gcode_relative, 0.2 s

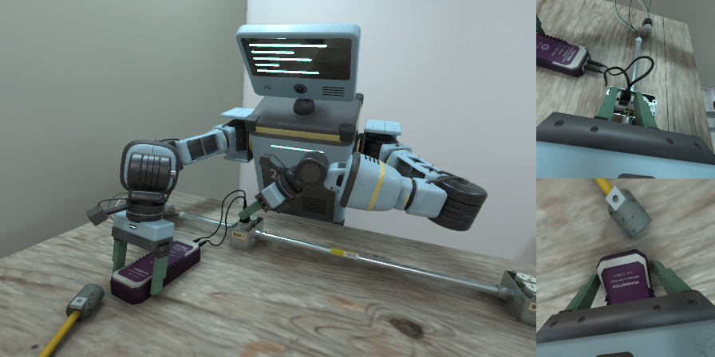R 674 -165 26, 20 -2 -98, -11 -99 0, 94. L 414 -52 92, 0 -75 -67, -100 1 -1, 30. Base. Camera 1044 216 379, -91 -31 -27, -34 94 7

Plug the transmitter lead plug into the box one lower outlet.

T1 G91 G1 X-4.8 Y-0.1 Z20.2 A0.0 B-0.3 C0.0 S93.7
T2 G91 G1 X0.2 Y2.2 Z0.4 A1.0 B0.0 C0.0 S29.8
